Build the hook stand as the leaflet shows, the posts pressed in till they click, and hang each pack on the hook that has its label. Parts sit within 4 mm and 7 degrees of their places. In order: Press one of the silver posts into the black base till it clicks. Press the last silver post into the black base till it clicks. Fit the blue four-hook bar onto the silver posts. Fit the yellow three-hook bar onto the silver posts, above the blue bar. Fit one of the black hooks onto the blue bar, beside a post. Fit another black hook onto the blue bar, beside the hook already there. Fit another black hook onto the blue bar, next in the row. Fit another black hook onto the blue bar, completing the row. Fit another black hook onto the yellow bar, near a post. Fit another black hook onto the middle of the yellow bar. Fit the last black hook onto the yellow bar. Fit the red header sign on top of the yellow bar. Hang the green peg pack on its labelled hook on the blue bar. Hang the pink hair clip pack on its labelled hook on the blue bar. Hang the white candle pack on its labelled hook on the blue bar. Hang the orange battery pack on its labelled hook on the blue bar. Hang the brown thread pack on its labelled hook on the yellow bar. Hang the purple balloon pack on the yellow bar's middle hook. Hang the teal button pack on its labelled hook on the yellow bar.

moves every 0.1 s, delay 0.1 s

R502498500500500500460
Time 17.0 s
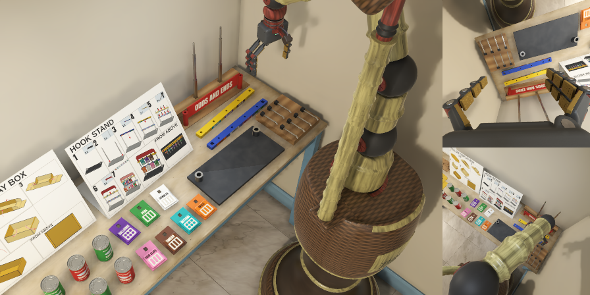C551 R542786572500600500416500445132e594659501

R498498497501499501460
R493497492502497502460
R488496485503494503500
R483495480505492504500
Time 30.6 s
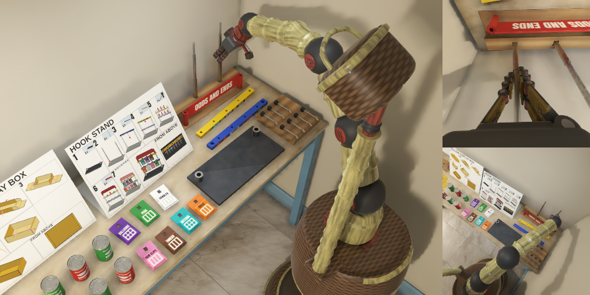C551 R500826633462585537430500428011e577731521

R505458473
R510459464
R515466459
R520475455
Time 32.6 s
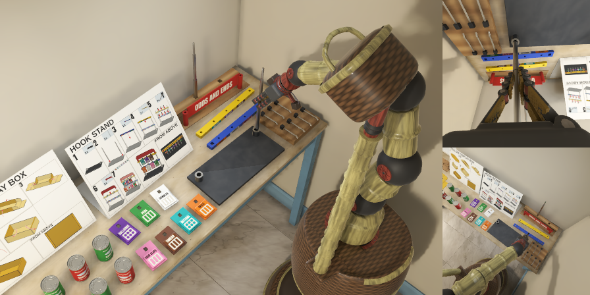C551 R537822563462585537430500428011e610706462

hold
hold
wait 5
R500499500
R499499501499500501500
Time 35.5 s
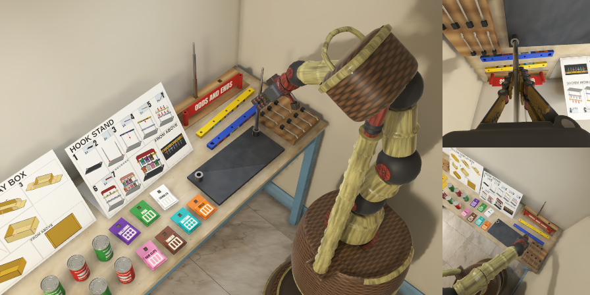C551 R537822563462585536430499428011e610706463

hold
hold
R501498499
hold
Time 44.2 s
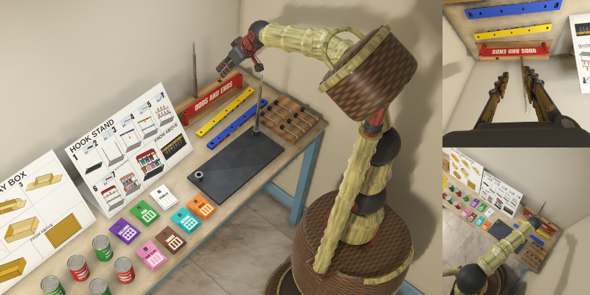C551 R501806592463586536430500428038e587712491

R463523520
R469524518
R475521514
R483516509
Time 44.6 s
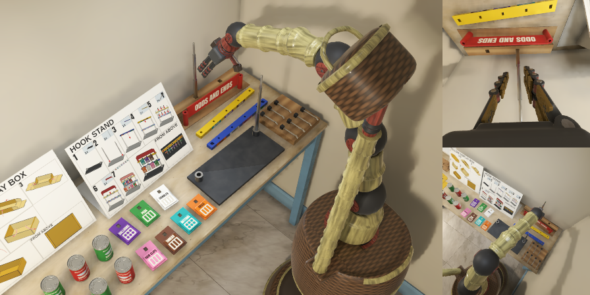C551 R486817601463585536430500429038e575720502

R490509506
R496503503
hold
hold
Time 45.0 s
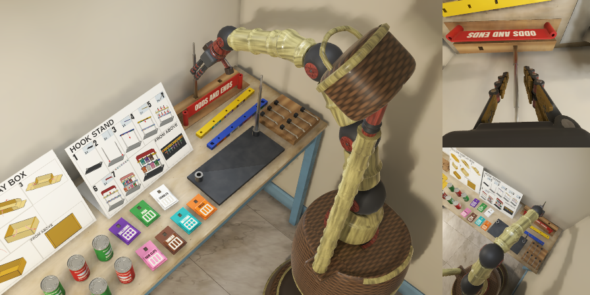C551 R481820603462585537430500428038e573722504

hold
hold
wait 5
R502498499
hold
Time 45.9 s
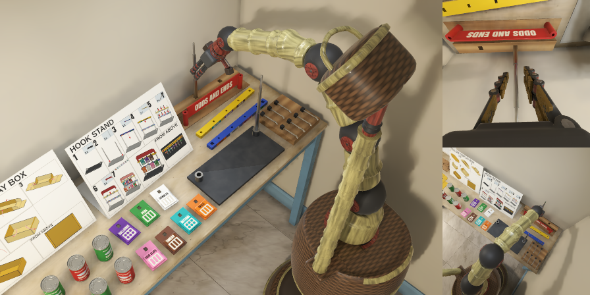C551 R481821603462585537430500428038e573722504

hold
R502498500
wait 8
R499504502
R496510505
R493516508
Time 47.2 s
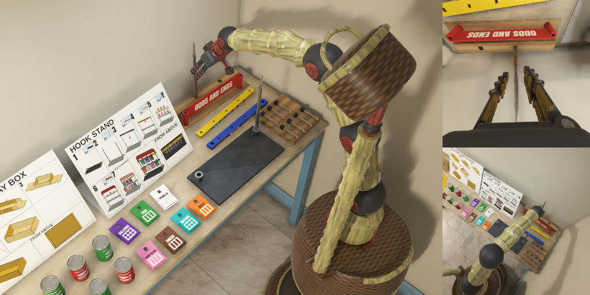C551 R481822603462585537430500428038e572724505

R492518509
R493517508
R494515507
R496511506
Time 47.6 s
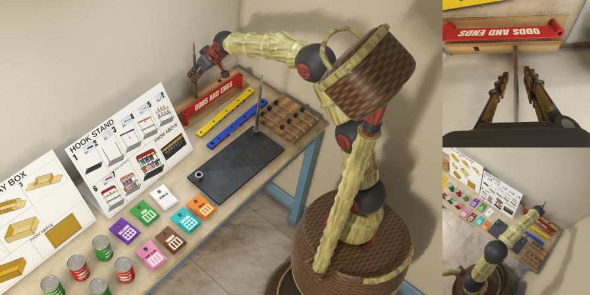C551 R478829607462585537430500428038e568728509

R497507504
R499503502
hold
hold
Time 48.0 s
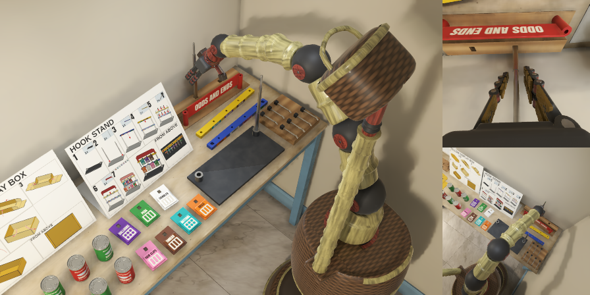C551 R476834609462585537430500428038e566731511

hold
R502498499501500500462
hold
hold
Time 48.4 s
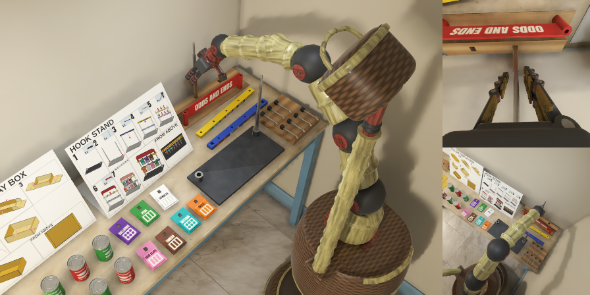C551 R476834609462585537430501428038e566730511

R501498500
hold
hold
hold
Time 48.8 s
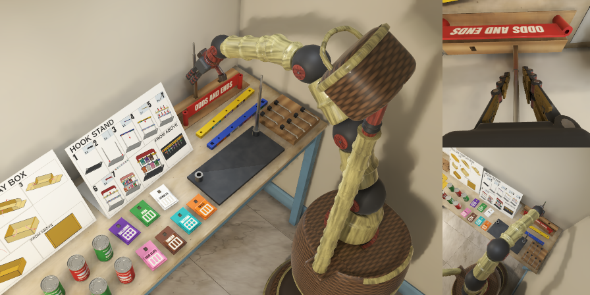C551 R476834609462585537430501428023e566730511

hold
hold
hold
hold
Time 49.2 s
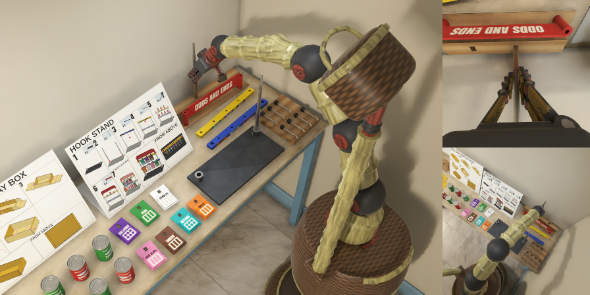C551 R476834609462585537430501428011e566730511

hold
R501496500
R501488500
R502479499
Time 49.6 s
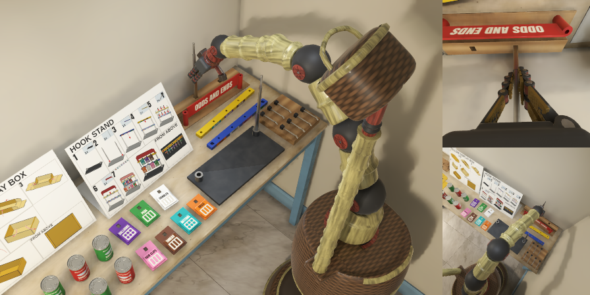C551 R476833609462585537430501428010e566730511

R502470496
R502466491
R500462480499500500500
R500461470
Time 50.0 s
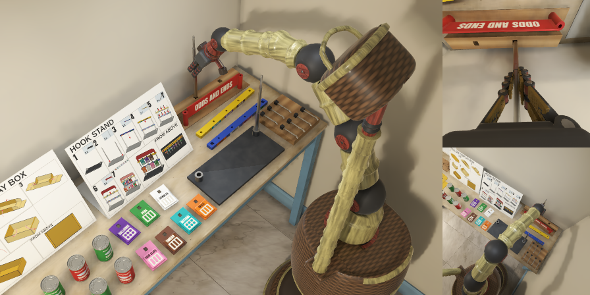C551 R476823607462585538430501428011e569726508

R501461463
R502462460
R504468456
R507476452
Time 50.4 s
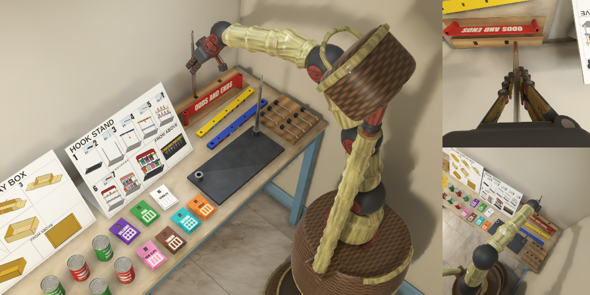C551 R476805591462585538430500429010e576716493

R510487449
R512495448
R514503448498499499500
R515507449
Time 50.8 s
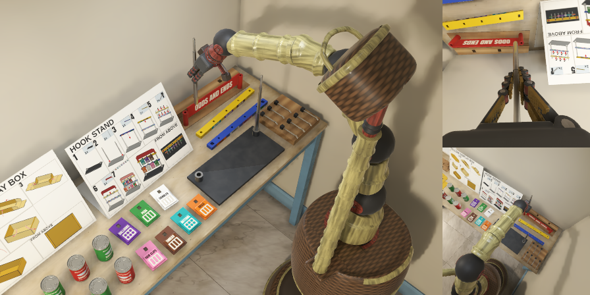C551 R479801572462585538430501429010e584711482

R516510449
R515510448
R513510447
R509510447499500500500
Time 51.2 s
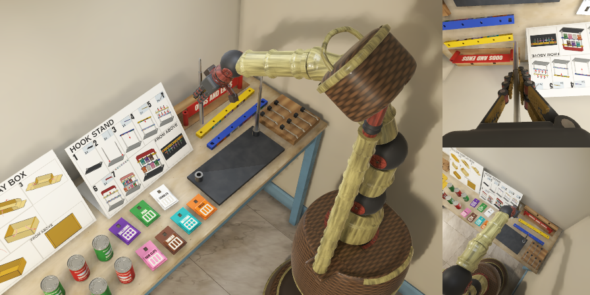C551 R486806547463585537430500428010e595707469

R504511448
R499511448
R495511448
R492512449
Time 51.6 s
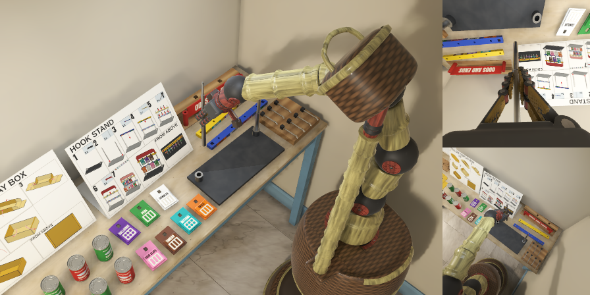C551 R487810528463585537430500428010e600706464

R492514457
R494517468
R498517482
R500515492
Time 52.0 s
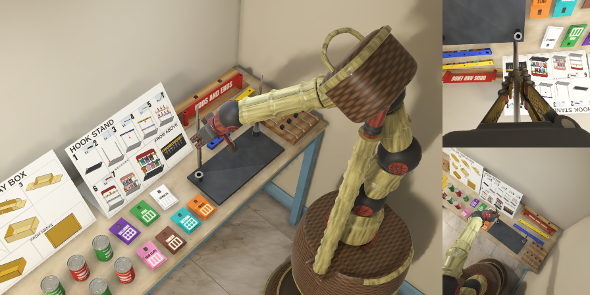C551 R483817510463585537430501428010e599707461

R501508498
hold
hold
hold
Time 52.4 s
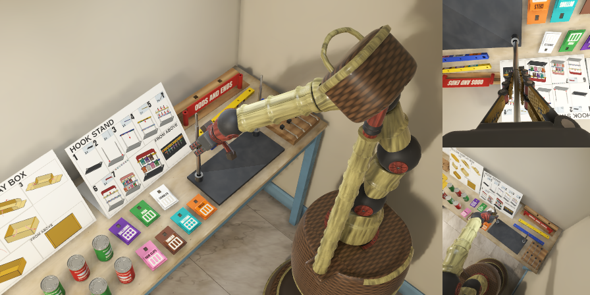C551 R483821508463586536430500428010e597708462

hold
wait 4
R502500500501500500500
R502502500502500500500
R501502500
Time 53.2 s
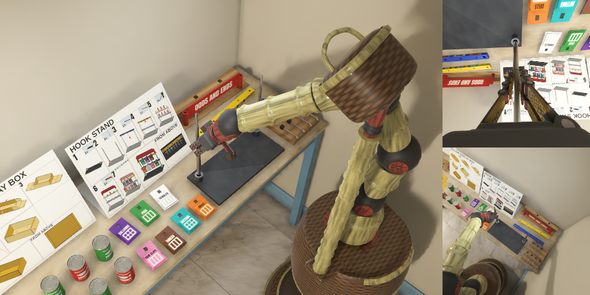C551 R483822508463585537430501428010e597708462

R501501499
R502501500
R502502500
R502502500
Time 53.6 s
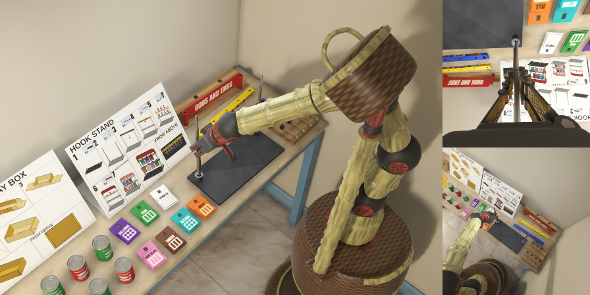C551 R483823508463585538431501428010e596709462

R501502499
R501502499
R502502500
R502503500
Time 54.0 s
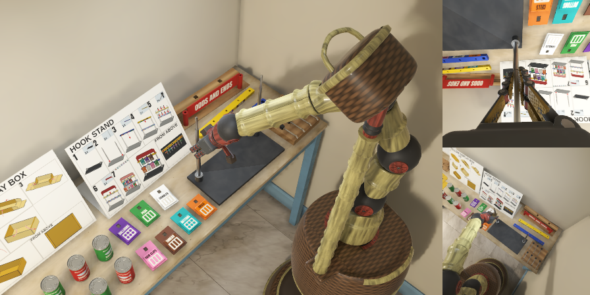C551 R483825508463585538430501428010e595709462

R502504500
R501504500
R501504500
R501504500
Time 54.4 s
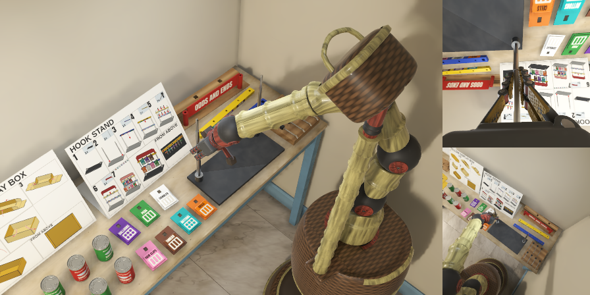C551 R483828508463585538430501428010e594710462

R502504499
R502503499
R502502500
hold
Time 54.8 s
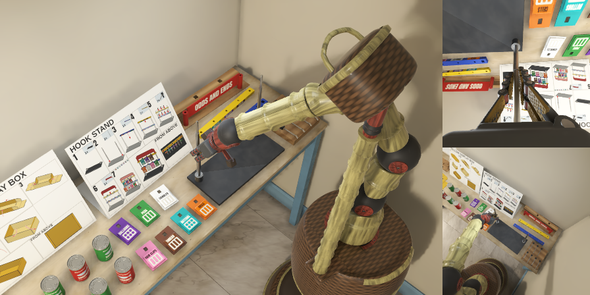C551 R483830508463585538431501428010e593710463

hold
hold
R501501499
R501504499
R501505499
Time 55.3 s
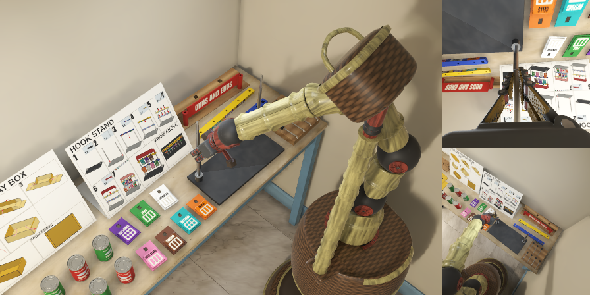C551 R483831508463585538430501428010e592711463

R502508500
R502511500
R502513501
hold
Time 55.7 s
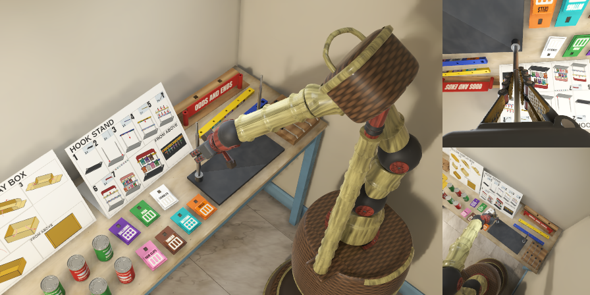C551 R483831508462584538431501428010e592711463

R502512500
hold
hold
R502508500
R502504500
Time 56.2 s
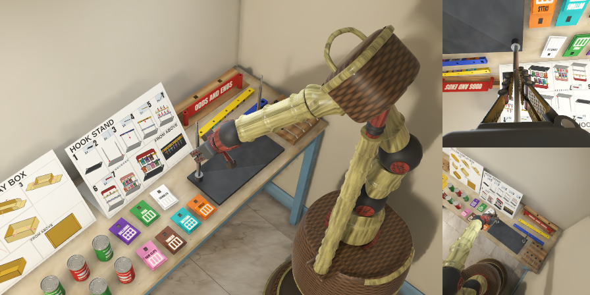C551 R483831508462584538431501428010e592711463

R502501500
R502498499
R502496499
R502495499
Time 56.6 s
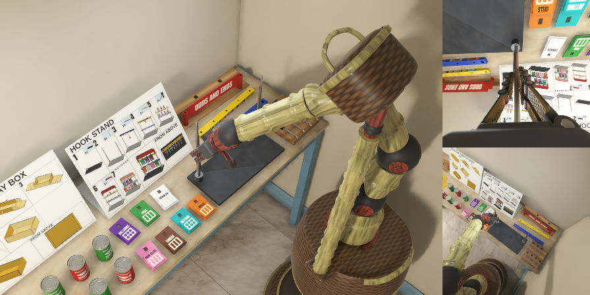C551 R483831508463585538430501428010e592711463

hold
hold
hold
R502498499
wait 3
R501498500
hold
hold
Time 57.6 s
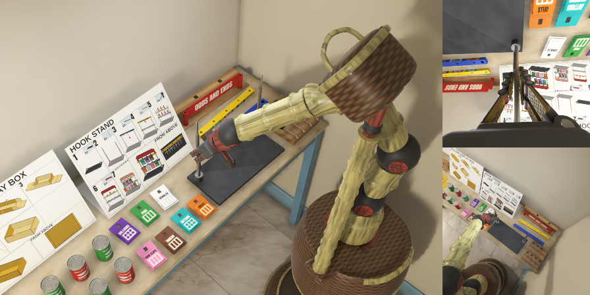C551 R483831508463585537430501428010e592711463

hold
R501498500500500500527
hold
hold
hold
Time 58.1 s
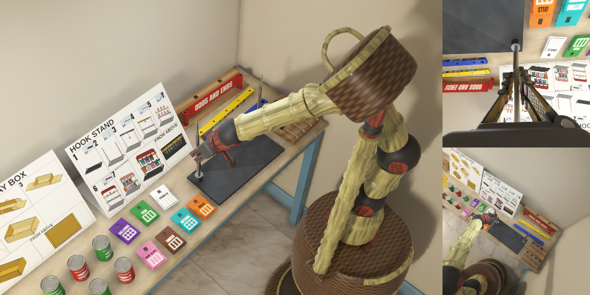C551 R483831508463585537431501428014e592711463

R502499499
R502499499
hold
hold
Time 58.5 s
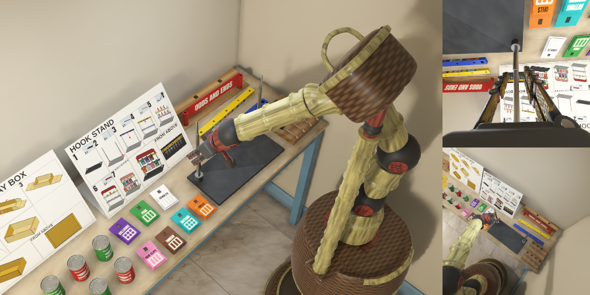C551 R483831508463585537431501428038e592711463

R502496499
R506488496
R511478492500501500500
R518473487499503500500
R522477485498506500500
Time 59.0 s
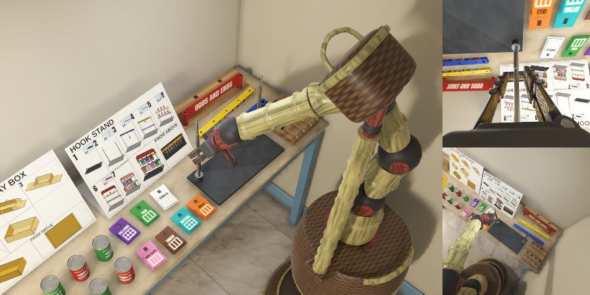C551 R485827506463585538430501428038e596709461

R525497489496511500500
R524515496494516500500
R522523504494518500500
R519520510494518500500
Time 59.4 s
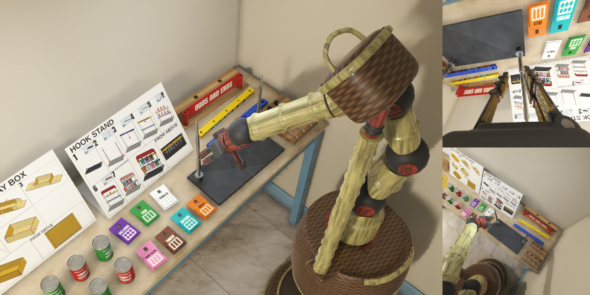C551 R495825502468587538420498440038e603708460

R517515518494518500500
R516513524494518500500
R514512528494518500500
R513511529494518500500
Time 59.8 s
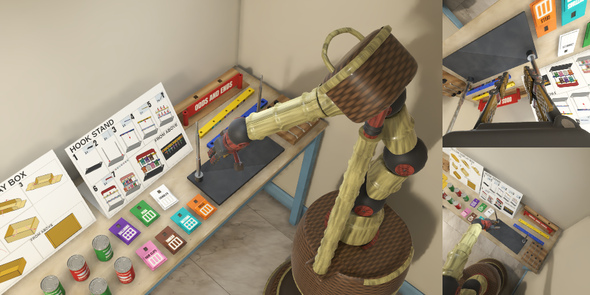C551 R501833509479590537407493464038e599710461

R512510529494518500500
R512511530495518500500
R512511532495518500500
R512511533495518500500
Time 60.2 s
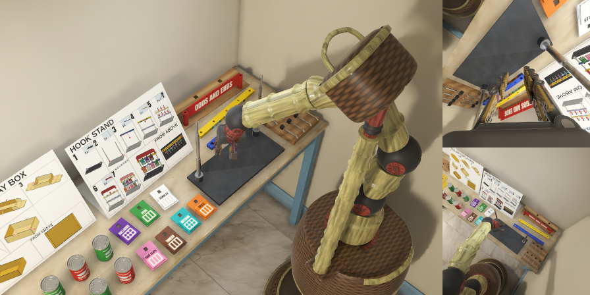C551 R506838522488594533401491490038e593711466

R510510535495517500500
R510510537495517500500
R510511539495518500500
R509511540495518500500
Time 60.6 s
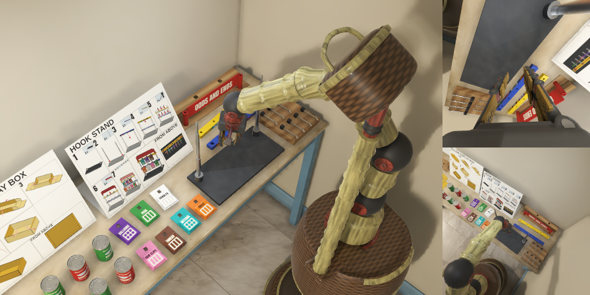C551 R511844539497597526402492520038e583715478

R509511542495518500500
R508510543495517500500
R508510543495517500500
R508509542495517500500
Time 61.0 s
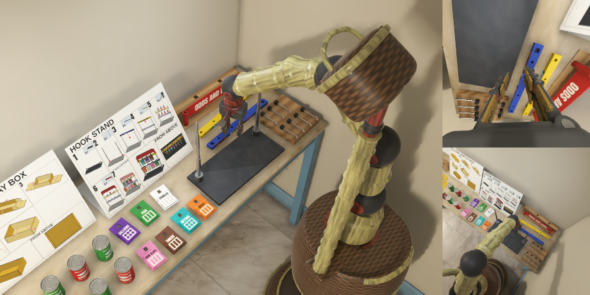C551 R514850557504598517411495545038e576721491

R507509537496515500500
R506507531497513500500
R505504522498509500500
R503502514499506500500
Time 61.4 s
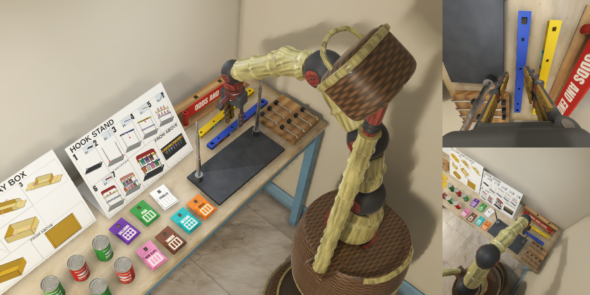C551 R516854571507599510422499562038e572726501

R502500507500503500500
hold
hold
hold
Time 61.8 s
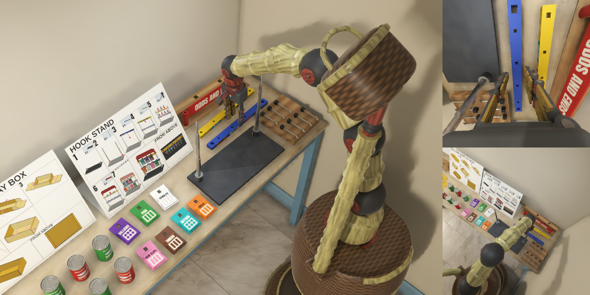C551 R516855575507599508425500567038e571728504

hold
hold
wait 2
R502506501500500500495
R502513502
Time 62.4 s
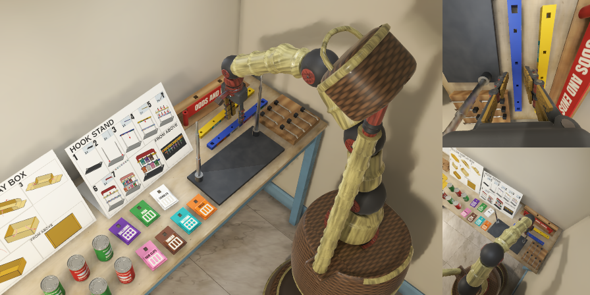C551 R516855575507599508425500566038e571728504

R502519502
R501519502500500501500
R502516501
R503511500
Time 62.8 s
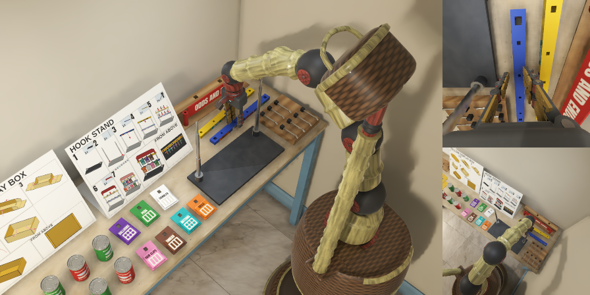C551 R516862576506599508425499567032e569731507

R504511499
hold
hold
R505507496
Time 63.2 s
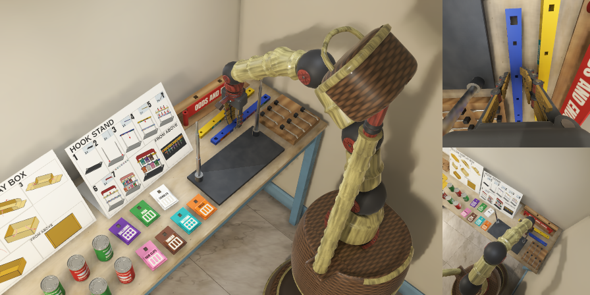C551 R516863577505599509425498567032e569731508

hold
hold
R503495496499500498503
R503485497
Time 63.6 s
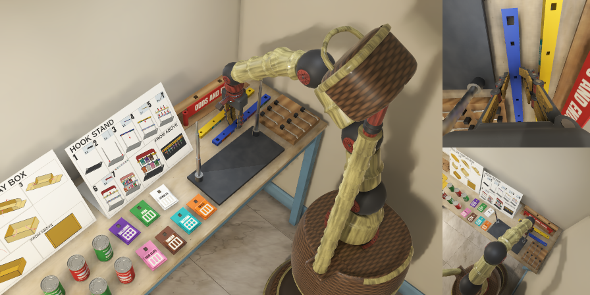C551 R517863576506599508426499567032e569731508

R504475502500499499500
R507472507
R510481511500498500500
R511493512
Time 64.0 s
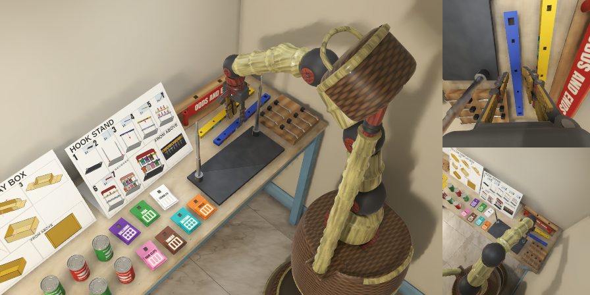C551 R519854579507599508425500566037e572728506

R507499508
hold
hold
hold
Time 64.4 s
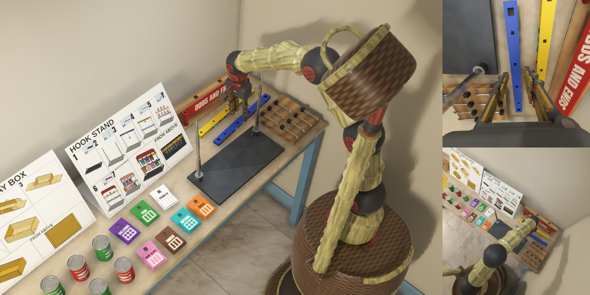C551 R520855581507599508424500565038e573728507

hold
hold
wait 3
R505498503498499502500
R508498507496499503500
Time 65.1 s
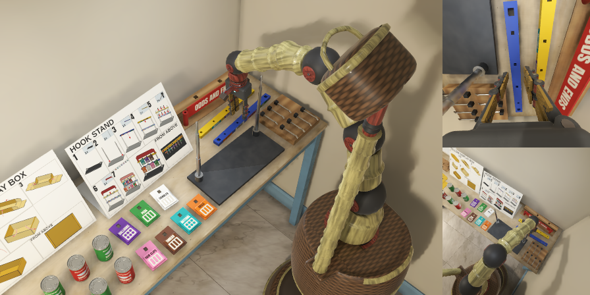C551 R520855581507599508424500565038e573728508

R511499512494499505500
R512499514493499506500
R514499514493499506500
R513499512494499506500
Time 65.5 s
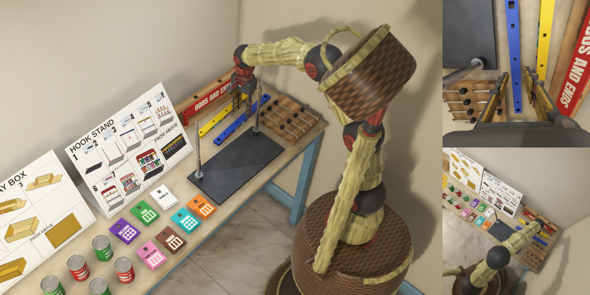C551 R525855586499600499423500564038e577730514

R510498509495499505500
R507498506496499503500
hold
hold
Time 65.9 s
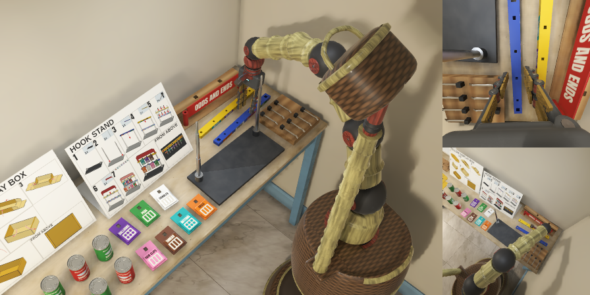C551 R528855589494599492422500563038e579731517

R501498499
hold
hold
hold
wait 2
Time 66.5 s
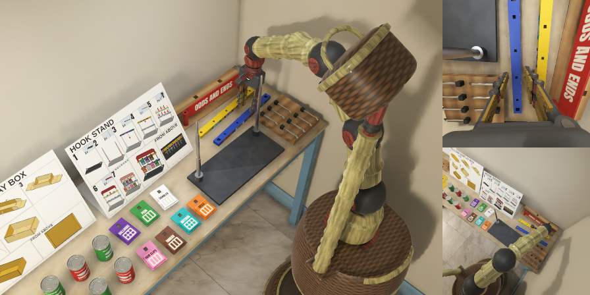C551 R528855590494599492422500563038e579731517

R501506499500500500495
R500513498
R499519498
R499519498
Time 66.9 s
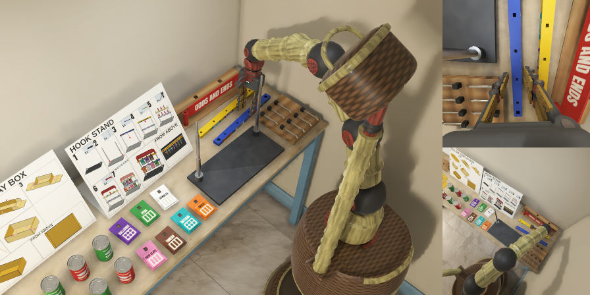C551 R527860589494599492422500563038e577734519

R500516498
R501510498
R501504499
hold
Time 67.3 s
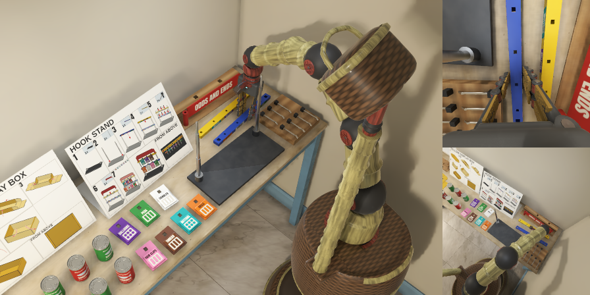C551 R527865589494599492422500563033e576736520

hold
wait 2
R501498500500501500467
hold
hold
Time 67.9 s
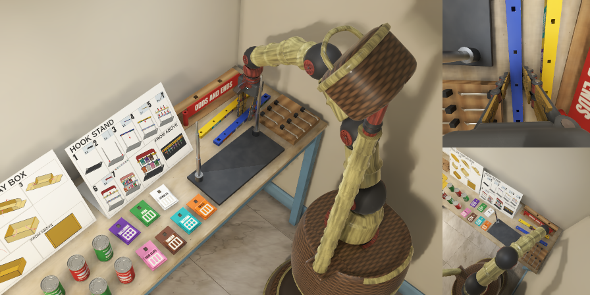C551 R527865589494599492423500563032e576736520

hold
hold
hold
hold
